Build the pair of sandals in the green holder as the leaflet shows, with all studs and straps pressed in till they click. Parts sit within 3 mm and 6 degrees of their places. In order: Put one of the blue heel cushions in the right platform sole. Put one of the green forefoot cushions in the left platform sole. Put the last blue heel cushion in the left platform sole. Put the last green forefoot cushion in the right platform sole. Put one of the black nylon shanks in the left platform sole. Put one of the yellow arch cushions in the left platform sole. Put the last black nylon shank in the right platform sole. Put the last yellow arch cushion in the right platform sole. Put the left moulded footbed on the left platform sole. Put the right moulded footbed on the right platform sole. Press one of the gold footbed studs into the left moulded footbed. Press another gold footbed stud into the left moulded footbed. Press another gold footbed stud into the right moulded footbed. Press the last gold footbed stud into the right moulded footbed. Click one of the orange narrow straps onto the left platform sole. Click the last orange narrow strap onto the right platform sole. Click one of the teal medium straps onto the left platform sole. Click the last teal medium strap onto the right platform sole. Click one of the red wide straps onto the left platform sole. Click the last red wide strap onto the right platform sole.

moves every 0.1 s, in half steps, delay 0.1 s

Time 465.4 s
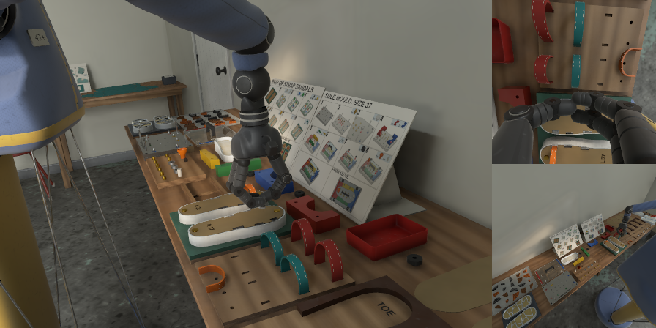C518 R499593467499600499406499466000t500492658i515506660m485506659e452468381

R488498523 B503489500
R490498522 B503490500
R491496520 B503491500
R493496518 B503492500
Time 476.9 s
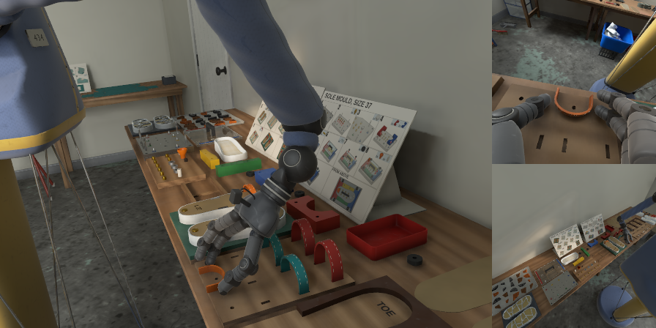C518 R475613437432570478459489590077t500448677i515548678m485548678e481469407

Rt500505500i500495500m500495500
Rt500505500i500495500m500495500
Rt500505500i500495500m500495500
Rt500505500i500495500m500495500
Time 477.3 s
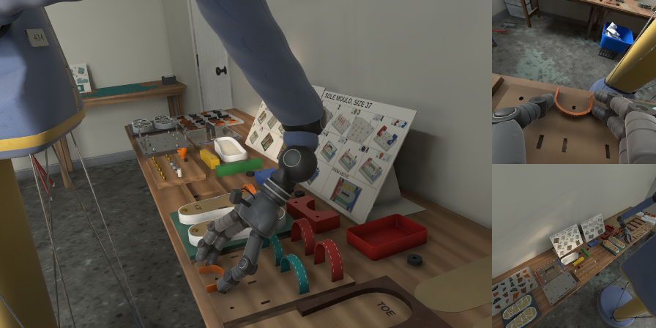C518 R475613437432570478459489590068t500453677i515543678m485544678e481469407

Rt500500499i500495500m500499500
Ri500495500
Ri500495500
Ri500495500
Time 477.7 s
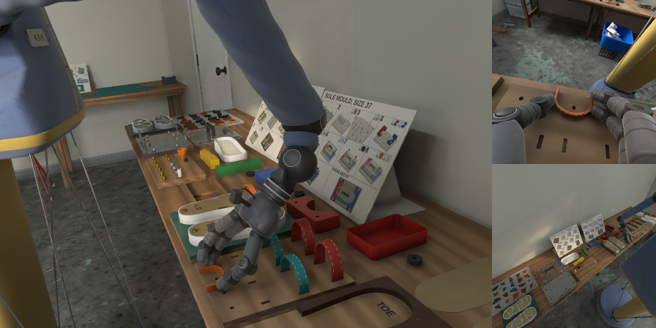C518 R475613437432570478459489590064t500454676i515537678m485543678e481469407

Ri500495500
Ri500495500
Ri500495500
Ri500495500
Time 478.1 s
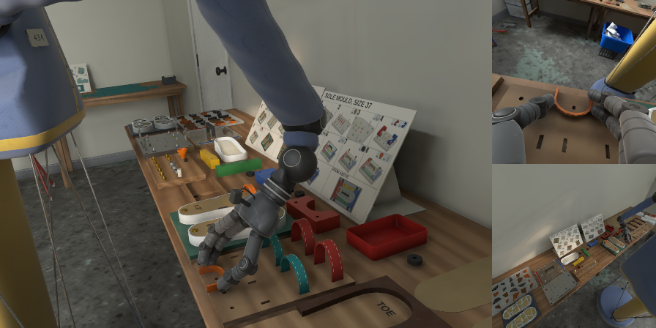C518 R475613437432570478459489590061t500454676i515532678m485543678e481469407

Ri500495500
Ri500495500
Ri500495500
Ri500495500
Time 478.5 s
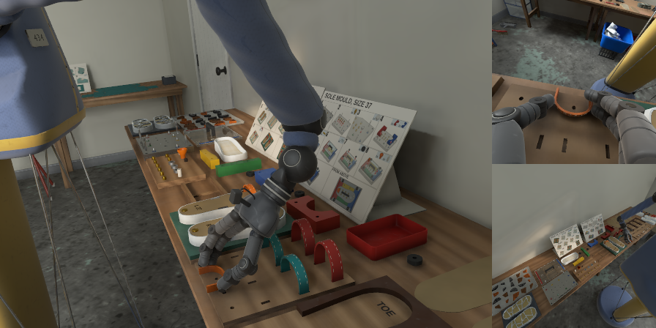C518 R475613437432570478459489590058t500454676i515526678m485543678e481469407

Ri500495500
Ri500495500
Ri500495500
Ri500495500
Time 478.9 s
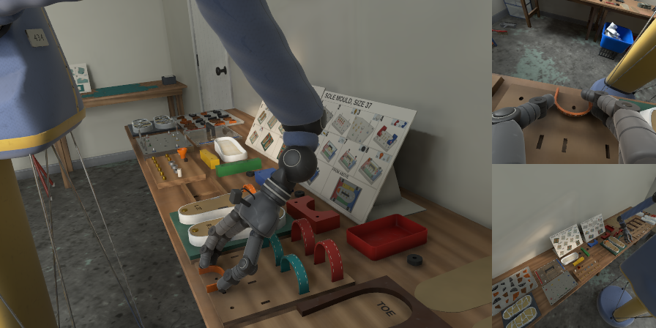C518 R475613437432570478459489590055t500454676i515521678m485543678e481469407

Ri500495500
Ri500495500
Ri500494500
Ri500494500
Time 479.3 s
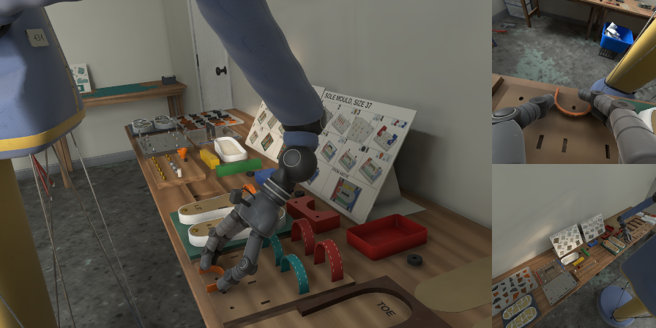C518 R475613437432570478459489590052t500454676i515515678m485543678e481469407

Ri500494500
Rt500501500i500499499m500498499
Rt500504500i500498498m500496499
Rt500507500i500498498m500495499
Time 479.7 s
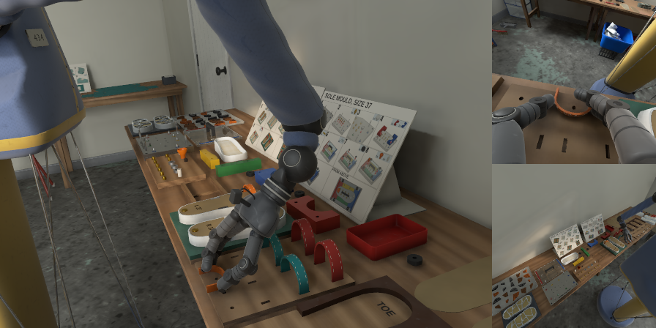C518 R475613437432570478459489590049t500454676i515509678m485543678e481469407

hold
Ri500498500m500494500
Ri500498500
Rm500492499
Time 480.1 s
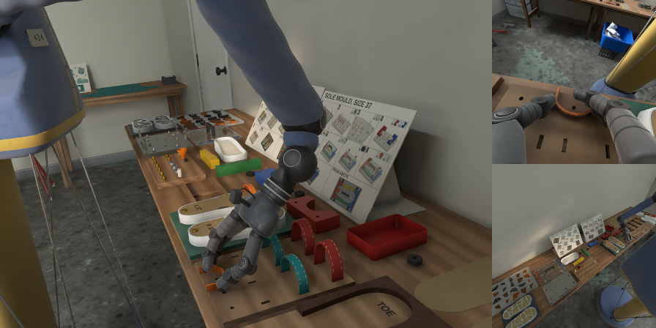C518 R475613437432570478459489590046t500457676i515507677m485543678e481469407

Rt500505499
hold
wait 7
R500482502
R500468502
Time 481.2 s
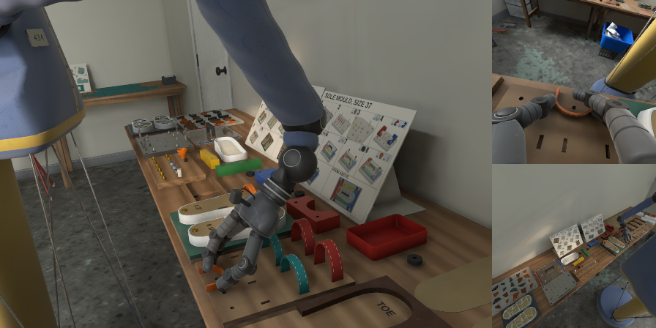C518 R475612437432570478459489590045t500457676i515506676m485543678e481468406

R501468504502500491500
R501476504507500482500
R498482500509500474500
R494488499510500468500
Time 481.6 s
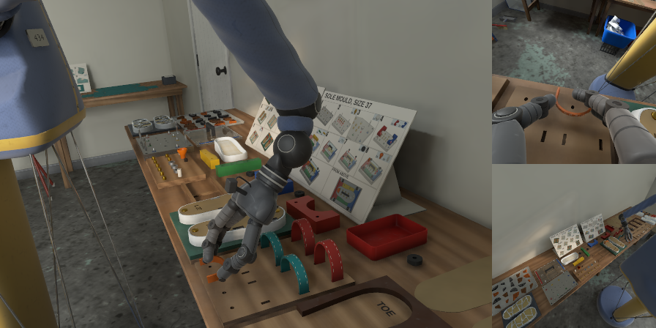C518 R475608437438576480458489590045t500457676i515506676m485542678e477464401

R494490501512500465500
R494490501512500465500e428494406
R494490503512500465500e421514403
R496490503512500463500e412530400
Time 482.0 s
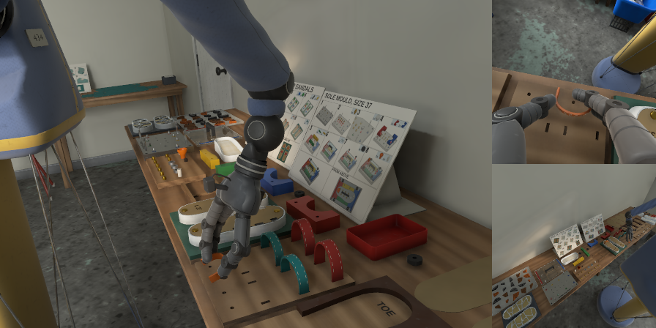C518 R475607437459590487455493589045t500457676i515506676m485542678e465459383

R496492501512500463500e406536401
R494492501514500465500e404540410
R494494501514500465500e401544417
R496494501512500465500
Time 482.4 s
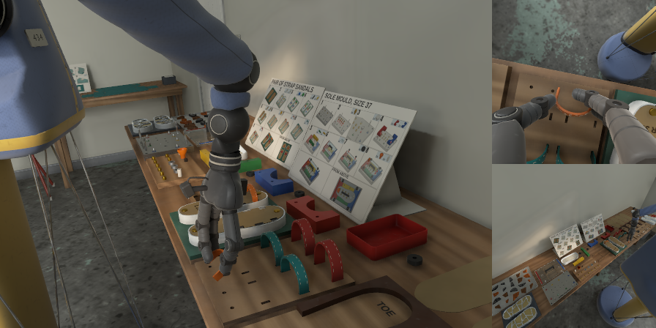C518 R475606437484599495453497588045t500457676i515506676m485543678e446465363

R494494501512500463500e400542431
R496494503512500463500e392550431
R494496501513500463500
R496496501513500463500
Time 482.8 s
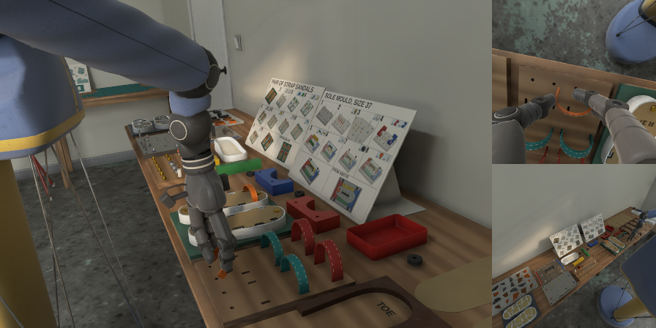C518 R476605437509599503453502588045t500457676i515506676m485542678e427474348

R496498503512500463500
R496498503512500465500
R496500503514498465500
R496500503513498463500
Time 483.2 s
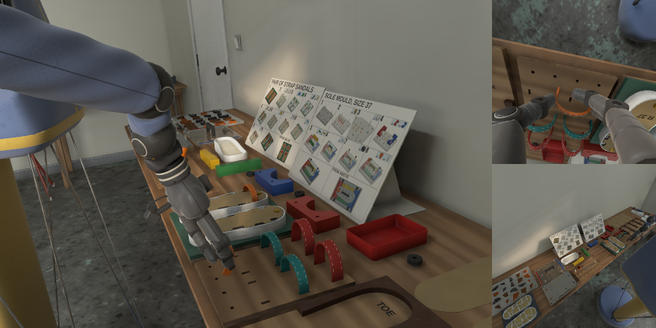C518 R476605437534593511454506589045t500457676i515506676m485542678e406479339

R496500503513500463500
R498500502513500463500
R500502502512500465500
R500506500510500468500
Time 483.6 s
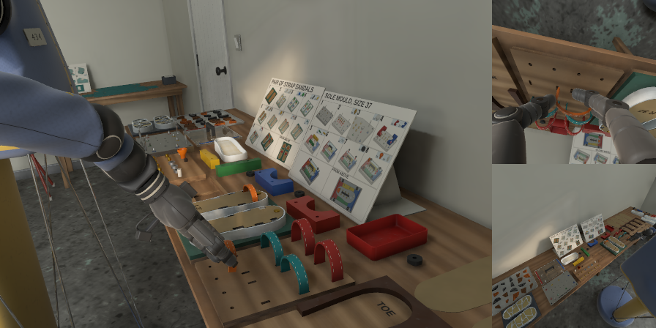C518 R477605438556581519456510589045t500457676i515506676m485542678e386484333

R502514500508500476500
R502524502
R503520504
hold
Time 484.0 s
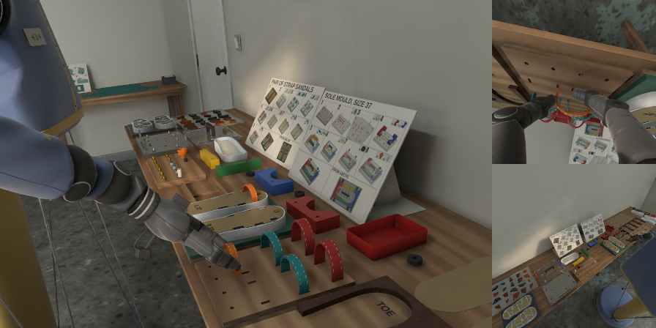C518 R478608438565572522458511590045t500457676i515506676m485542678e382486332

hold
hold
hold
hold
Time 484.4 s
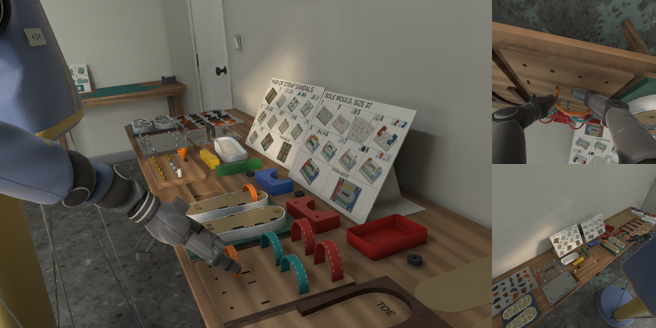C518 R478609438566572522458511590045t500457676i515506676m485542678e382486332

R498502502504500497500
R499508504508500497500e492508499
R498508502508500497500e492508499
R498506502e489506498
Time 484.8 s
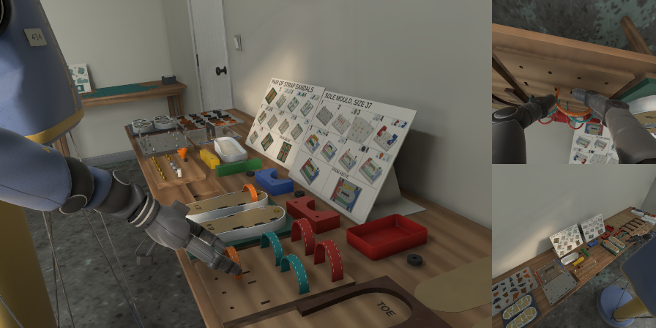C518 R478610438567570524458509590045t500457676i515506676m485542678e382487332

R500502500
R498504500
R498504502
R498504502
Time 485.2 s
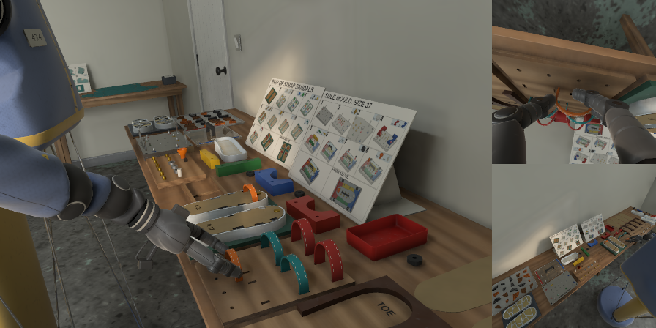C518 R479611438567570525458508590045t500457676i515506676m485542678e381488332

R498504502
R498504502
R498496502
hold
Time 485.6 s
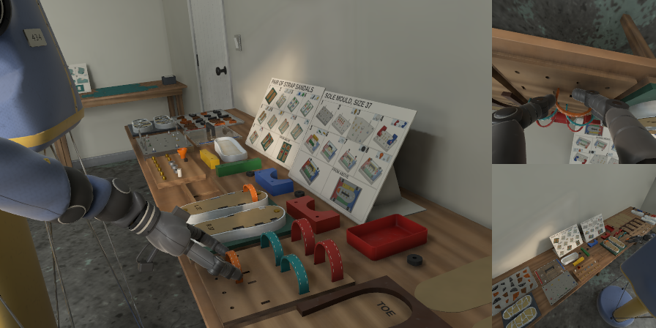C518 R479612438567570525458508590045t500457676i515506676m485543678e382489332

R498498502
hold
hold
hold
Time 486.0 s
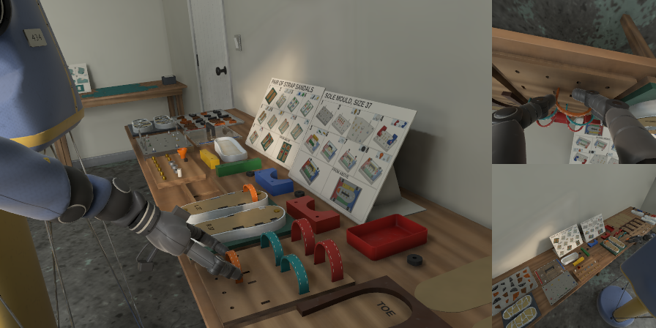C518 R479612438567570525458508590045t500457676i515506676m485543678e382489332

Ri500499500
Rt500502500m500496500
Rt500499500i500501500m500501500
Rt500498500i500502500m500502500
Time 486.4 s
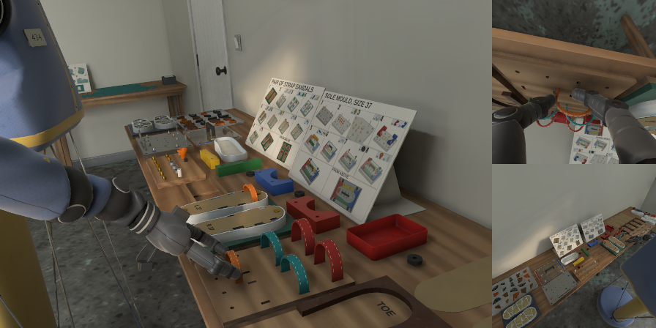C518 R479612438567570525458508590046t500456676i515505676m485543679e382489332

Rt500497500i500504500m500503500
Rt500496500i500505500m500504500
Rt500492500i500515501m500508500
Rt500484500i500531501m500515499
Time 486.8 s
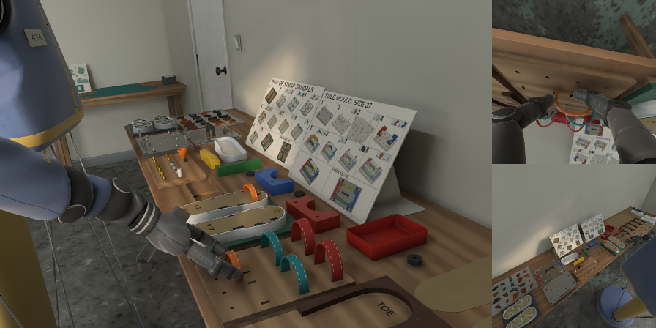C518 R479612438567570525458508590053t500453676i515509676m485547679e382489332

Rt500484500i500540501m500516499
Rt500490500i500534501m500509499
Rt500499500i500534500m500501500
Rt500504500i500528499m500496500
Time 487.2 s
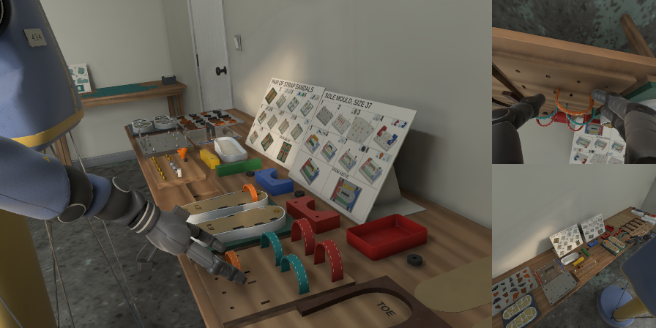C518 R479612438567570525458508590093t500437676i515543677m485561678e382489332

Rt500505500i500525498
Ri500519498m500497500
Ri500514499
Ri500509500
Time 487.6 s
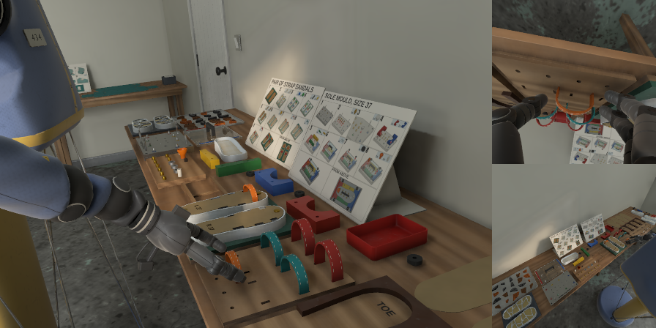C518 R479612438567570526458507590097t500442676i515564676m485557678e382489332

Ri500505501
Ri500502501
Ri500500502
Ri500499502
Ri500497502
Ri500496501
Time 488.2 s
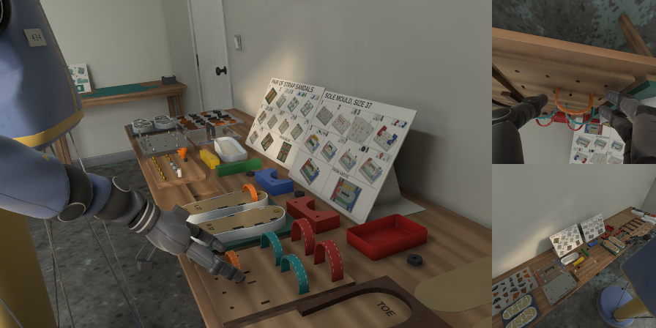C518 R478611438567570526457507590096t500442676i515564678m485557678e381488332

Ri500495501
Ri500494501
Ri500493501
Ri500491501
Ri500490501
Ri500489501
R500502498496500499500i500489501
Ri500489500
Ri500490500
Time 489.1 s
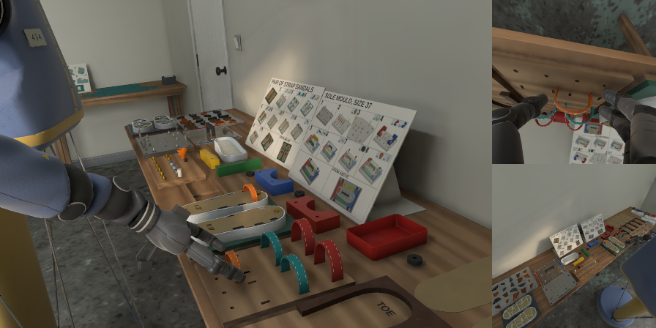C518 R478611439566570527457506590094t500442676i515559678m485557678e381488332

hold
hold
R498500500
R498486500i500496500
R498470500
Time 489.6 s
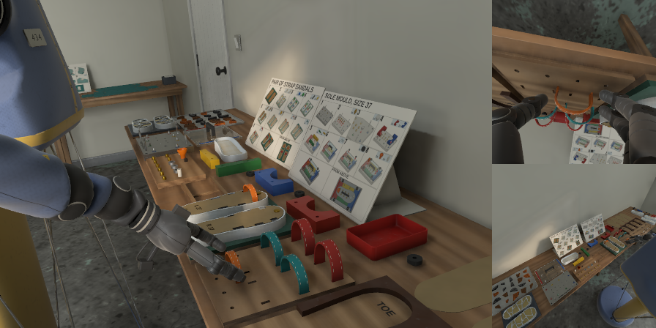C518 R479611439567570526457507590091t500442676i515554678m485557678e381488332

R500456502497500505500i500503500
R505452505496500511500i500505500
R507462507491498520500i500505500
R507478507489498527500
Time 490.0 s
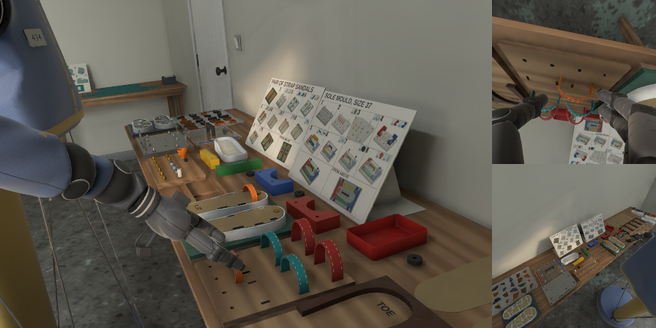C518 R479604439564573525457507590091t500442676i515553678m485557678e378486331

R509482506487498531500i500502500
R509482504486498533500
R509482502484498535500
R509482504483498538500
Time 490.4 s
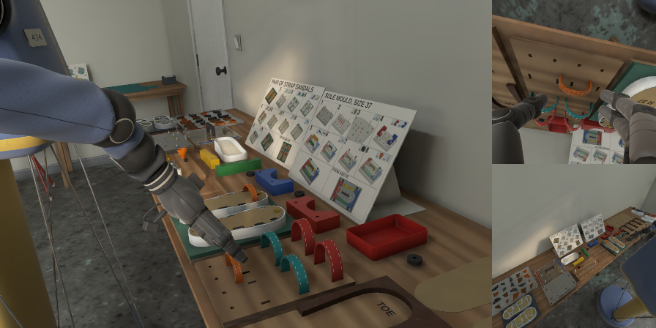C518 R480601439548585520454505589092t500442676i515556678m485557678e388485333

R511482506483500540500e627478539
R511482506483500540500e627476550
R511482506483498538500
R509484506482498536500
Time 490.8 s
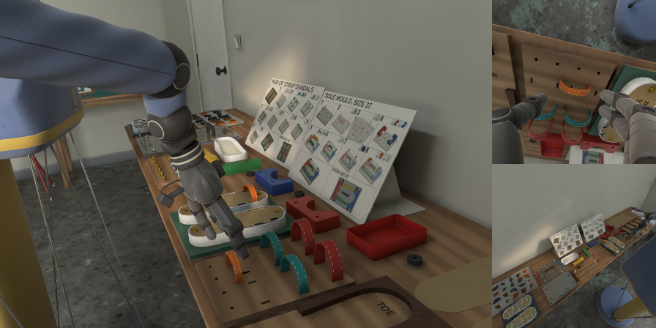C518 R482598440524596511452502587092t500442676i515556678m485557678e411481341

R507486505485500531500
R505490505488500525500
R501492504493500516500
R501494504495500507500
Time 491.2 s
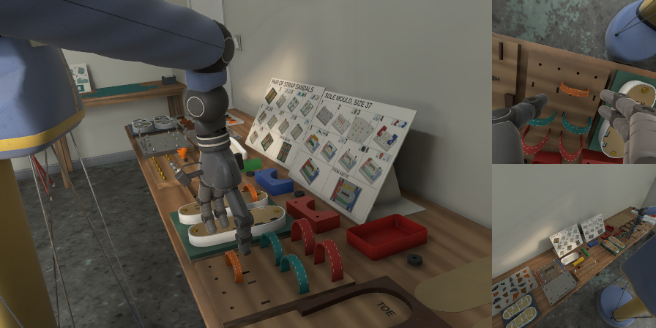C518 R483596440502600501450500587092t500442676i515556678m485557678e431478351

hold
hold
hold
Rt500498501i500502500m500501501
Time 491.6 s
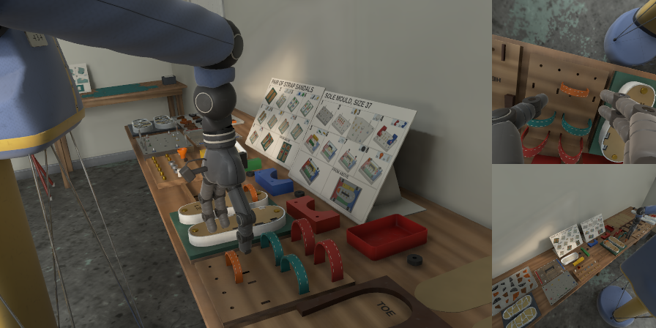C518 R483596440500600500450500587092t500442676i515556678m485557678e432478352

Rt500490503i500510502m500510502
Rt500482503i500517502m500522502
Rt500472500i500528500m500523501
Rt500477498i500520499m500523498
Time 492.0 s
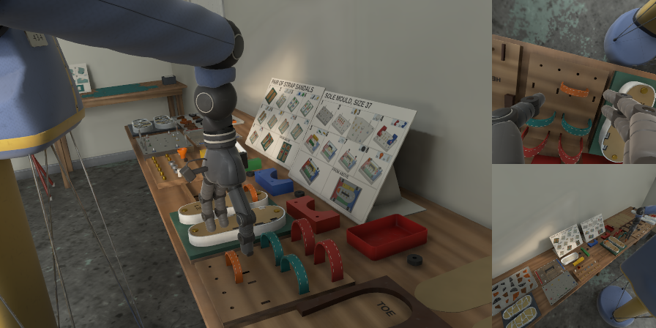C518 R483596440500600500450500587112t500432679i515566680m485567680e433478352

Ri500517498
Rt500493498
Rt500497499i500504499
hold
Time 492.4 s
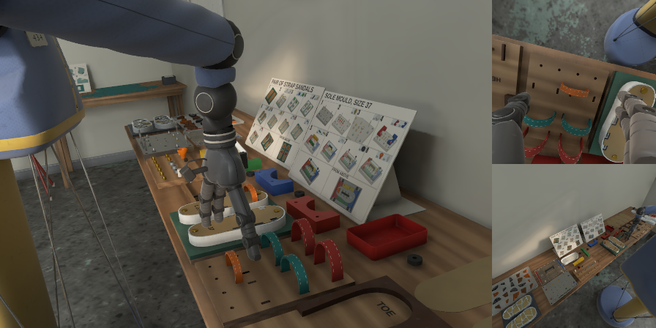C518 R483596440500600500450500587152t500409677i515590678m485589678e433478352

R496498503500492500500t500509500i500491500m500492500
R496498501500476500500t500513500i500488500m500488500
R496498501500458500500t500512500i500489500m500489500
R496498503500440500500t500509499i500490499m500490499e498494498
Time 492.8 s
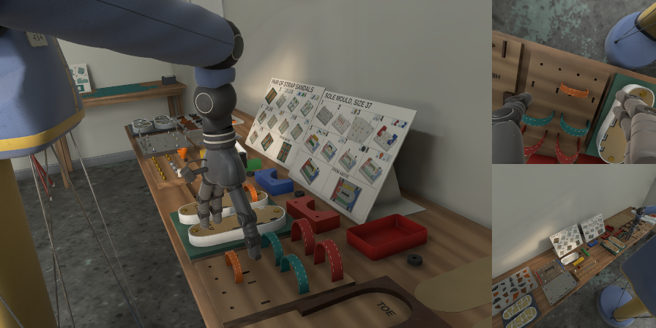C518 R483596440500600500444500583144t500416677i515582679m485582679e432478352

R496498503500428500500t500507500i500490500m500489500
R496498503500424500500t500506500i500489500m500489500
R496500501500422500500t500506500i500489500m500488500
R498500500500422500500t500507500i500489500m500489500e498498498
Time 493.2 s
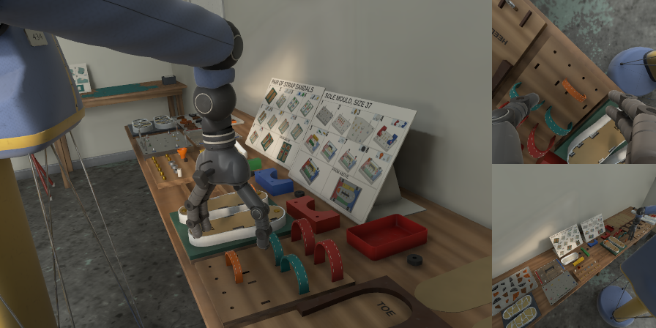C518 R483596440500600500411500546120t500426677i515570678m485569678e432477352

R498500500500422500500t500507500i500489500m500489500
R496500503500424500500t500508500i500489500m500488500
R496504503500436500500t500508500i500489500m500488500
R498516502500456498500t500509499i500489497m500488495e500504500
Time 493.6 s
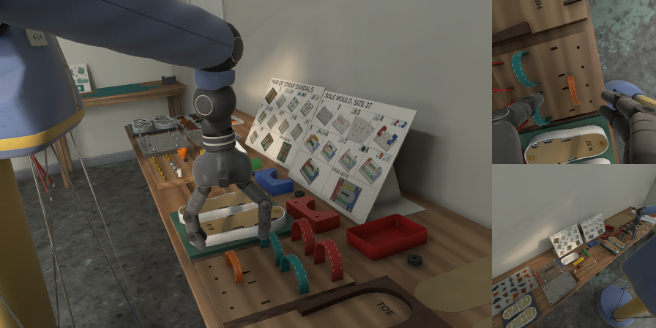C518 R483597440500600500401500490099t500435677i515556678m485555678e433477352

R498524500500476498500t500509500i500488492m500488490
R498524502t500509500i500488487m500487483
R496518501t500509500i500488485m500489486
Rt500512493i500489490m500490492
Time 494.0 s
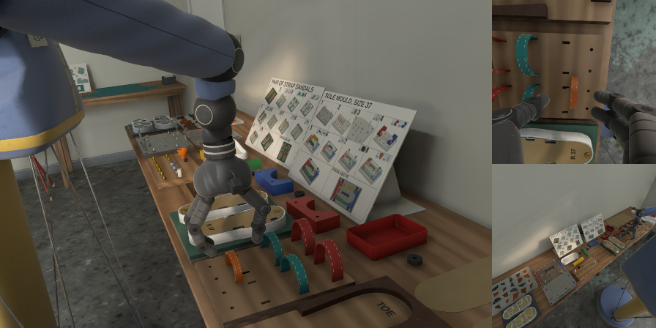C518 R483601440500600500405500468072t500445677i515540671m485538668e434478353

Rt500512488i500490494m500490497
Rt500512484i500491498m500488499
Rt500511488i500487499m500488500
Rt500509493i500488500m500488500
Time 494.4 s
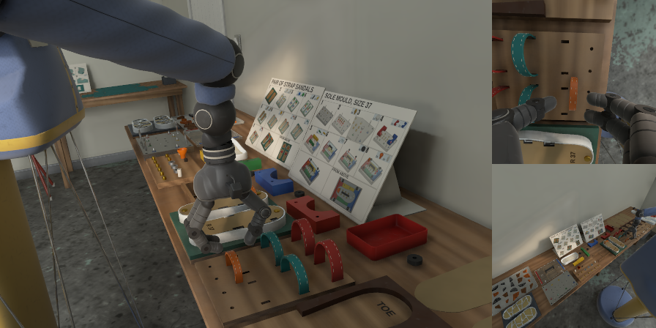C518 R482603440500600500405500469043t500461665i515528660m485526660e433479353

Rt500507498i500489500m500495500
Rt500505500i500495500m500495500
R498496502t500505500i500496500
Rt500510500
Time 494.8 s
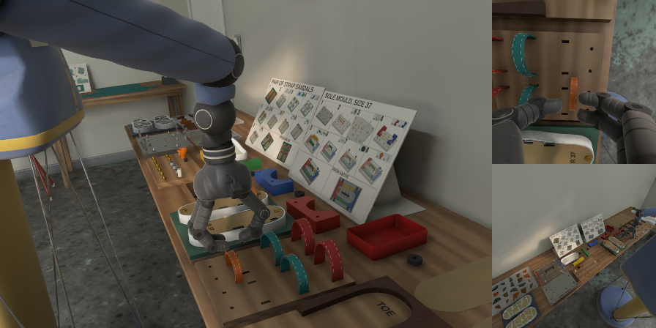C518 R482603440500600500405500469022t500471659i515515660m485516660e433479353

Rt500503500i500499500
Rt500504499i500497499m500497499
Rt500504500i500500499m500499500
Rt500506500i500501500
